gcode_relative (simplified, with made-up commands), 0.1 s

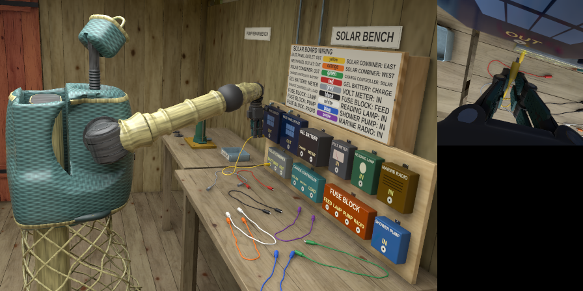R 893 229 238, 11 -1 -99, -8 -100 1, 14. Base. Camera -95 -1675 726, 36 90 -26, 93 -36 5

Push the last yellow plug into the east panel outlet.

G91 G1 X6.6 Y2.1 Z0.7 A0.0 B0.0 C0.0 S0.0
